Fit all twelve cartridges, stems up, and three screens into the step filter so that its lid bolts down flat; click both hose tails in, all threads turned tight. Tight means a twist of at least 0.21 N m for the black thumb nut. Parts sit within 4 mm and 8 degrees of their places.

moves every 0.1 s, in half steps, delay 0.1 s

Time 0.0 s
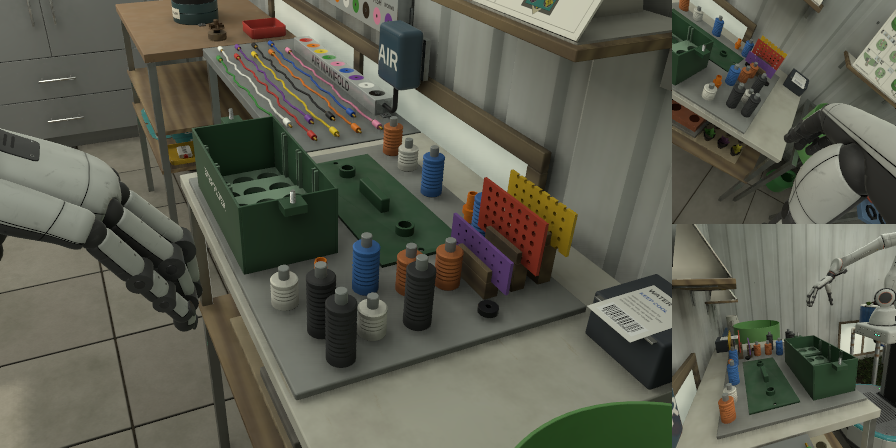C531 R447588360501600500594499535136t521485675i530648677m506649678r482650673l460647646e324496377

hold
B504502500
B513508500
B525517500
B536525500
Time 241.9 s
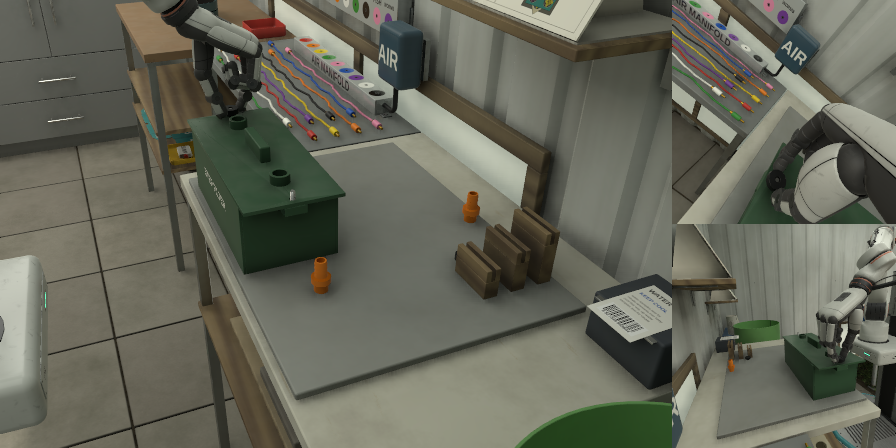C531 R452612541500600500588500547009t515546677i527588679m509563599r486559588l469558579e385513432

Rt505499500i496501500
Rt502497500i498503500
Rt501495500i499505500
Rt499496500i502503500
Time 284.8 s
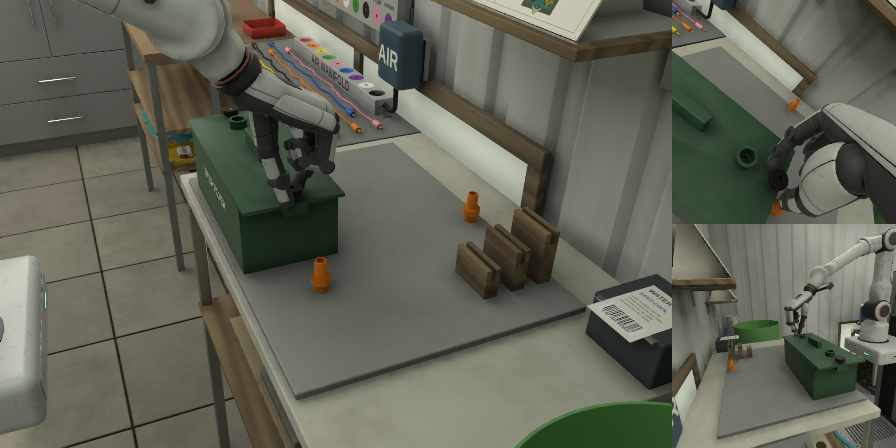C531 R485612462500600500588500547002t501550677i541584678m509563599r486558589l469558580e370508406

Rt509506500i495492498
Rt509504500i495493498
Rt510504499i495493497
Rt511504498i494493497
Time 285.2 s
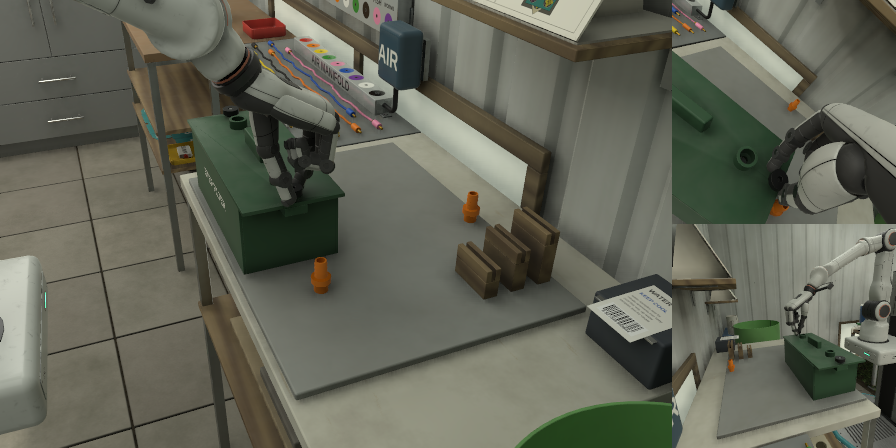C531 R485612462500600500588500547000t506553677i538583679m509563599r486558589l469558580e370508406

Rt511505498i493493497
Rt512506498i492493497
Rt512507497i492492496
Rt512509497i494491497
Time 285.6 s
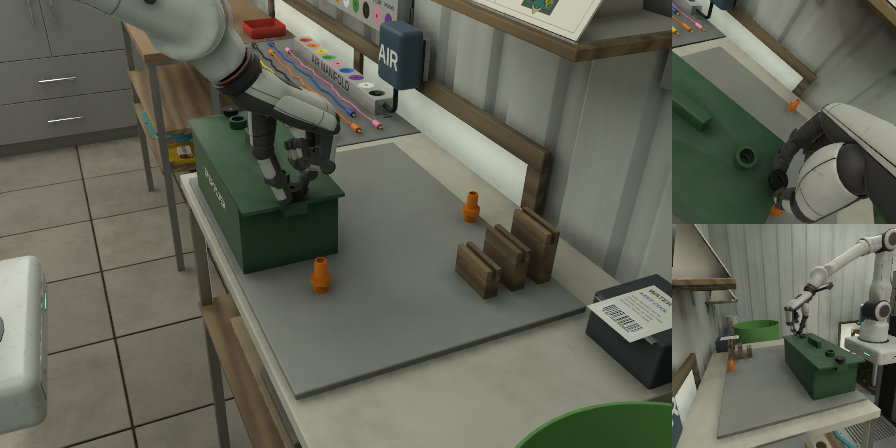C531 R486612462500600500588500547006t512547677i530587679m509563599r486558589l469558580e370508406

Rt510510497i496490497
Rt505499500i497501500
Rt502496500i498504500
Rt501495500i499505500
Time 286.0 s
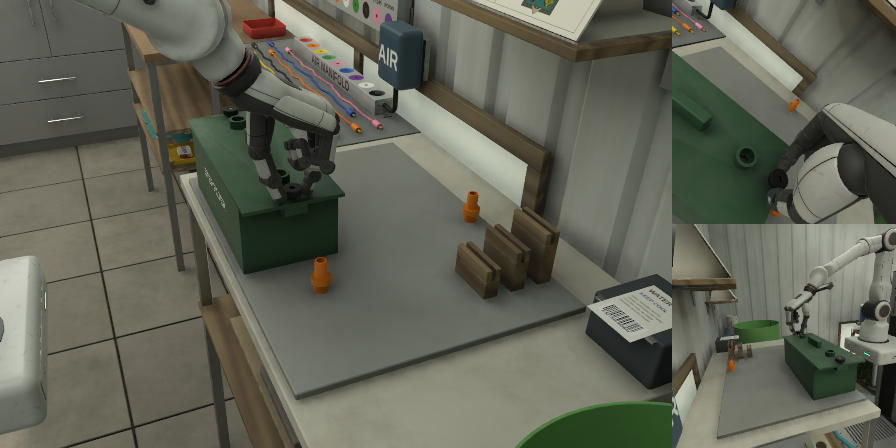C531 R486613461500600500588500547011t520544677i522589678m509563599r486558589l469558580e370508406

Rt496497500i504503500
Rt489501500i511500500
Rt483506500i516495500
Rt484509500i515492500
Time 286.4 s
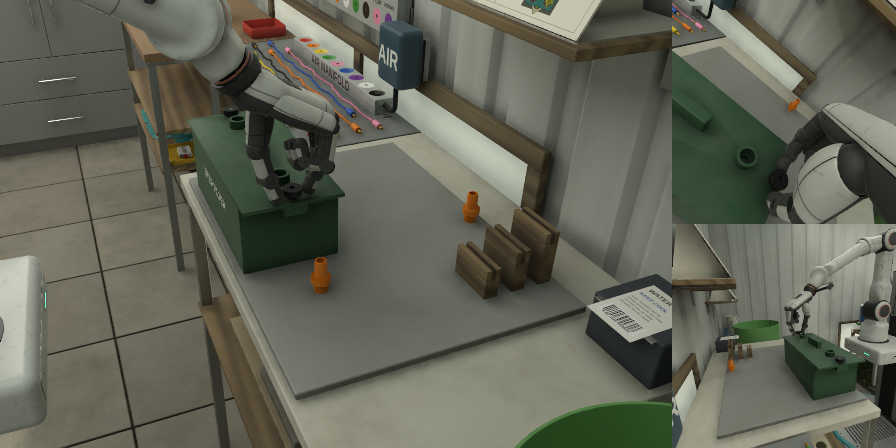C531 R485612462500600500588500547017t516540677i527593679m509563599r486558589l469558580e370508406

Rt492510499i508491499
Rt501510499i499490498
Rt508511499i494489498
Rt509510499i494490498
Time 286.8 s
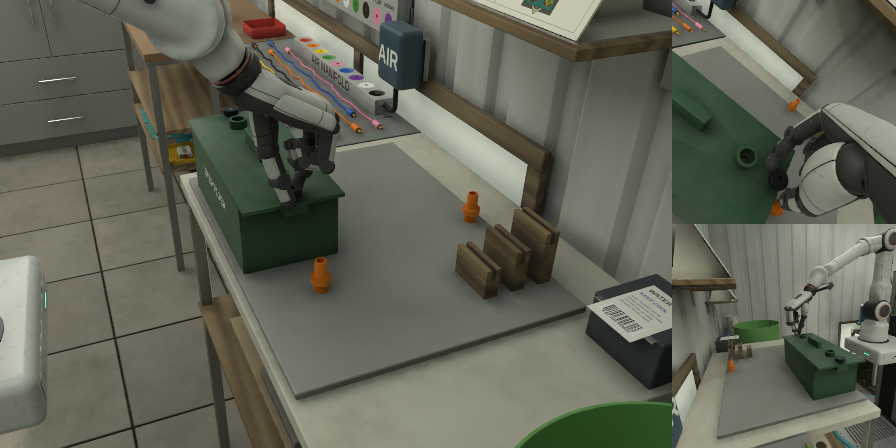C531 R485612462500600500588500547000t502551676i541583678m509563599r486558589l469558580e370508406

Rt509505500i495493498
Rt510505499i495493497
Rt511504499i494494497
Rt512505498i493494497
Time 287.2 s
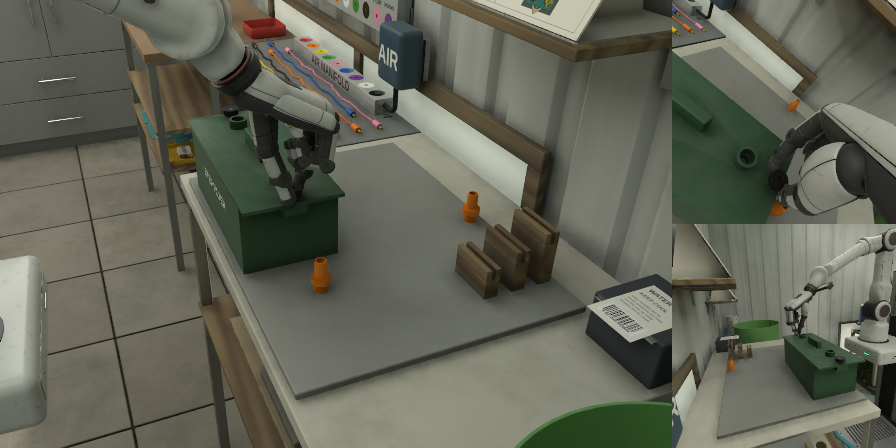C531 R485612462500600500588500547000t505552677i537583679m509563599r486558589l469558580e370508406

Rt513506498i493493497
Rt513507498i492492497
Rt513509497i493491496
Rt512510497i495490497
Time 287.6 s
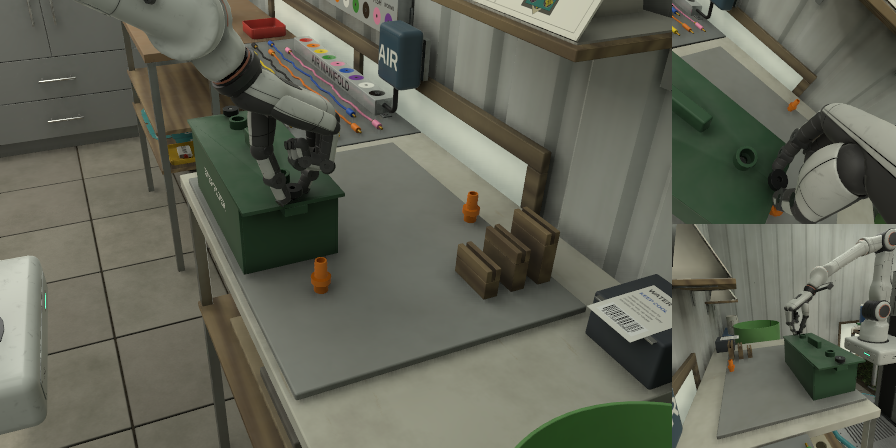C531 R486612461500600500588500547008t513546677i529588679m509563599r486558589l469558580e370508406

hold
Rt503498500i498502500
Rt501495500i499505500
Rt499496500i501504500
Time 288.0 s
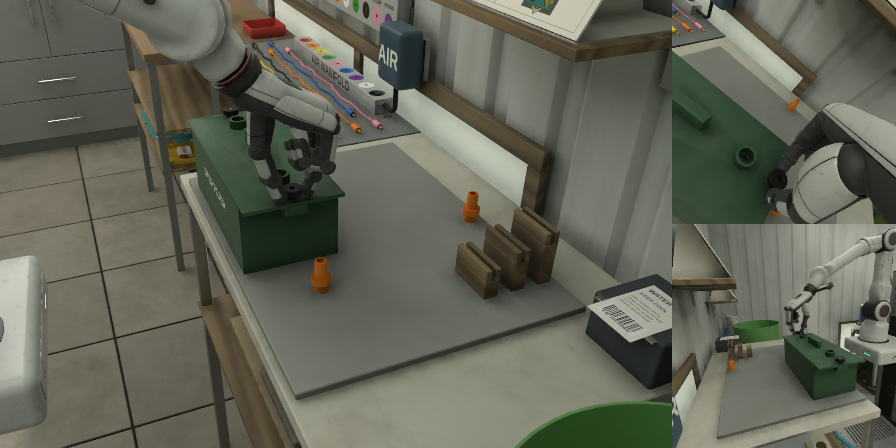C531 R486612461500600500588500547011t520544677i522590679m509563599r486558589l469558580e370508406

Rt492499500i508502500
Rt485504500i514497500
Rt483508500i517492500
Rt489509500i511491500
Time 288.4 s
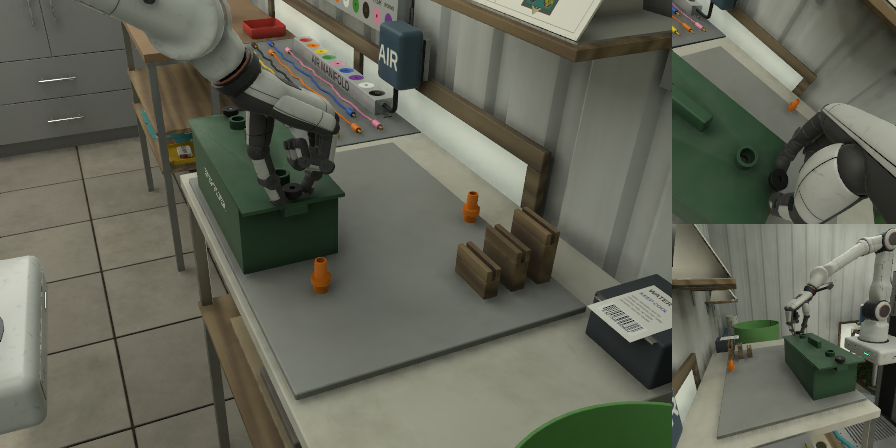C531 R485612462500600500588500547015t512541677i530593679m509563599r486558589l469558580e370508406

Rt498510499i503491499
Rt506511499i496490498
Rt509511499i494489497
Rt509506500i494492498
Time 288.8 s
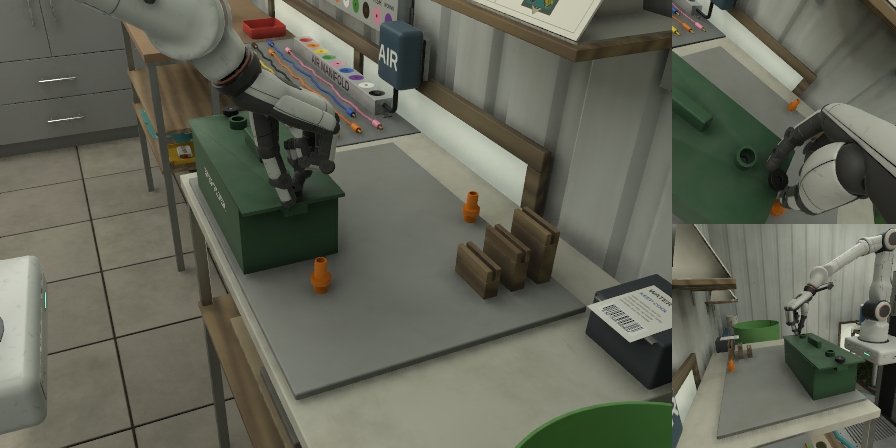C531 R485612462500600500588500547000t503553677i540583678m509563599r486558589l469558580e370508406

Rt509505499
Rt510505499i494493497
Rt510505498i493493496
Rt511506498i492493497
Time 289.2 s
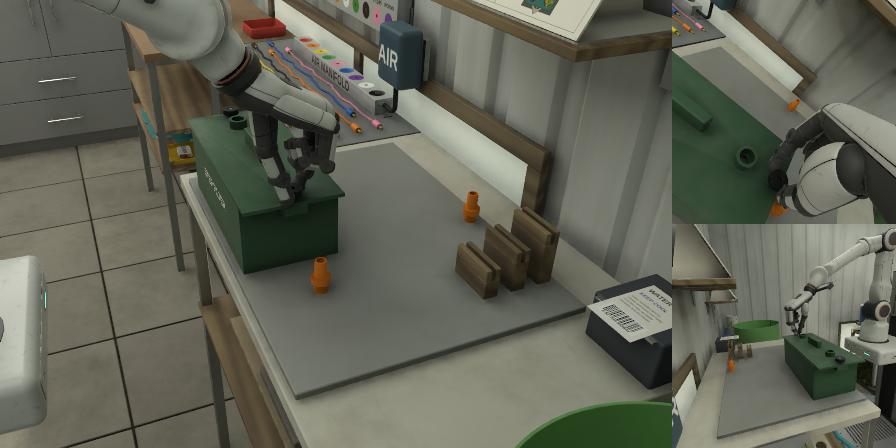C531 R486612462500600500588500547002t507551677i536584679m509563599r486558589l469558580e370508406

Rt512507497i493492496
Rt512508497i494491497
Rt511509497i494490497
Rt509510497
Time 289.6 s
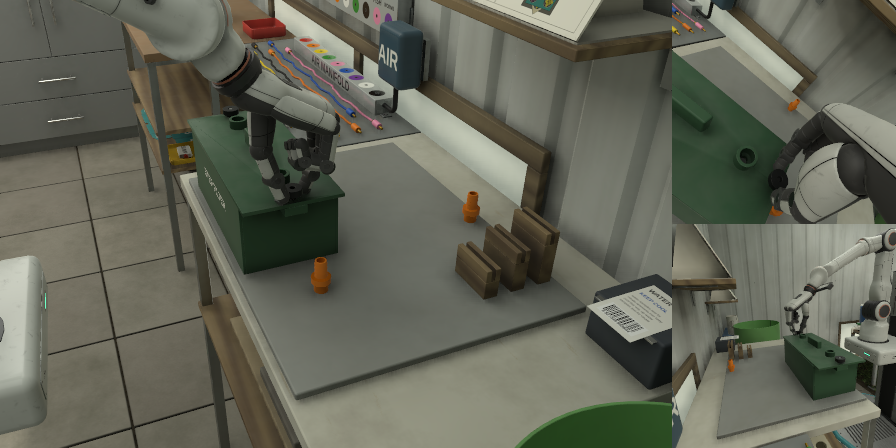C531 R486613461500600500588500547008t515546677i527588678m509563599r486558589l469558580e370508406

Rt504498500i497502500
Rt502496500i499505500
Rt501495500i500505500
Rt495497500i505503500
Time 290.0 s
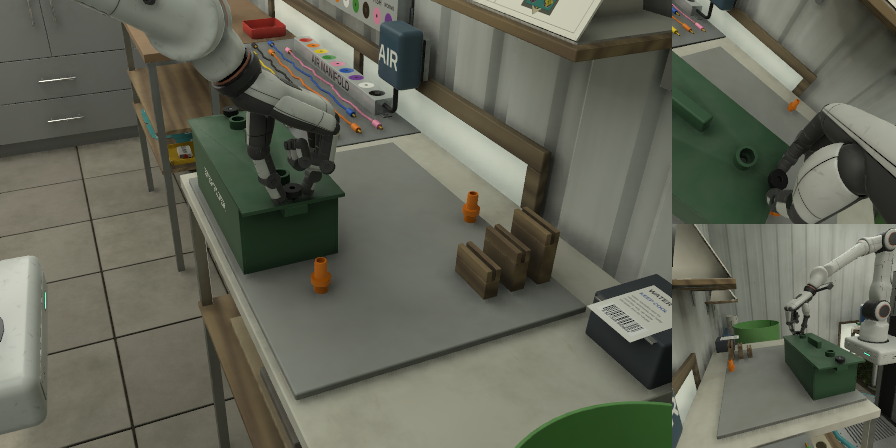C531 R485612461500600500588500547013t521543677i522591679m510563599r486558589l469558580e370508406

Rt487502500i512499500
Rt482507500i516494500
Rt485509500i514491500
Rt494509499i506491499
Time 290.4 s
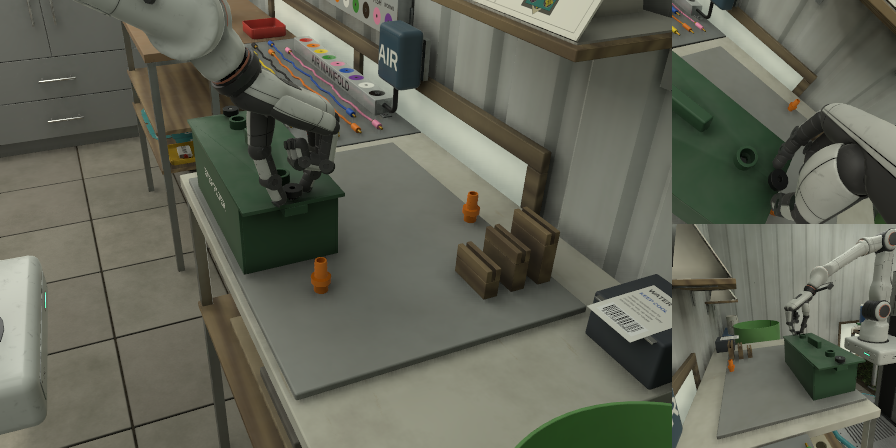C531 R485612462500600500588500547013t508543677i534591679m509563599r486558589l469558580e370508406

Rt503511499i498490498
Rt509512499i494489498
Rt510507500
Ri495493498
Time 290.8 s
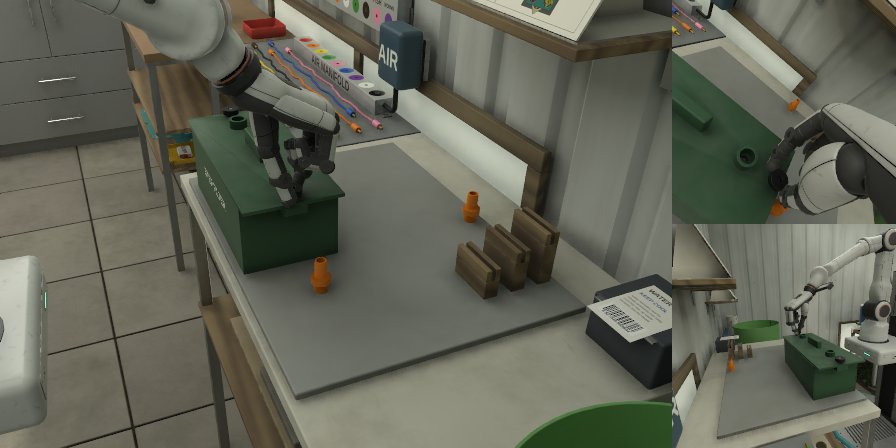C531 R485612462500600500588500547000t504554677i539582678m509563599r486558589l469558580e370508406

Rt509504499i495494497
Rt510504499i493494497
Rt512505498i493494497
Rt513506498i493493497
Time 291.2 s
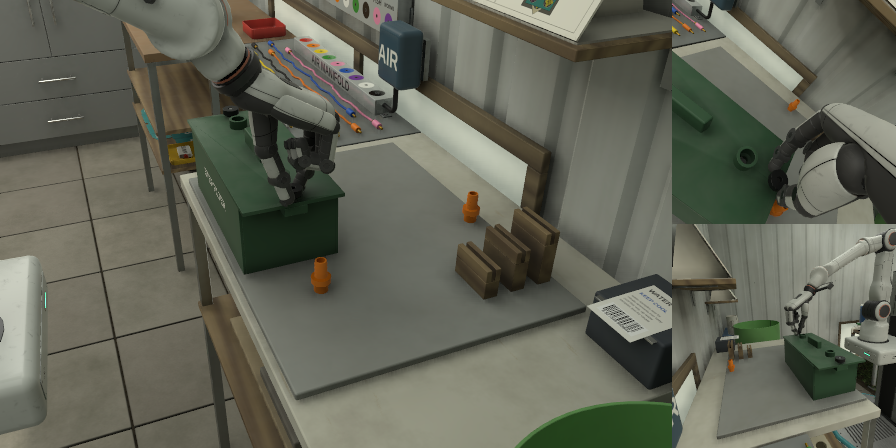C531 R485612462500600500588500547002t507550677i535584679m509563599r486558589l469558580e370508406

Rt513507497i493492496
Rt512509497i493491497
Rt511510497i495490497
Rt505500500i496501500
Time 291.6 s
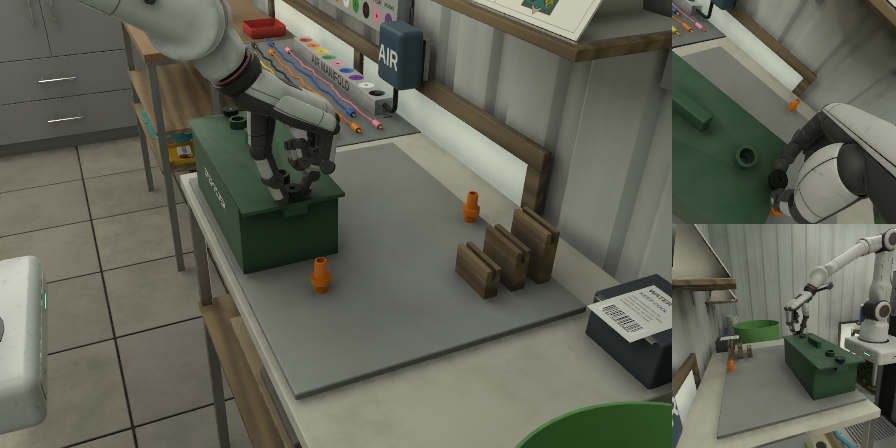C531 R486613461500600500588500547010t516545677i525589678m509563599r486558589l469558580e370508406

Rt503497500i498503500
Rt502496500i500505500
Rt498497500i503504500
Rt490500500i509501500
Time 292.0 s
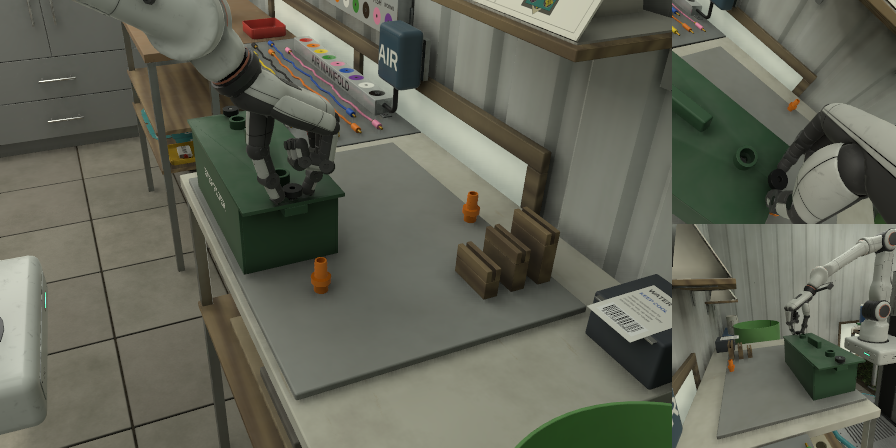C531 R485612461500600500588500547015t521541677i522592679m510563599r486558589l469558580e370508406

Rt484505500i515495500
Rt484509500i516491500
Rt490509499i509491499
Rt500510499i501491499
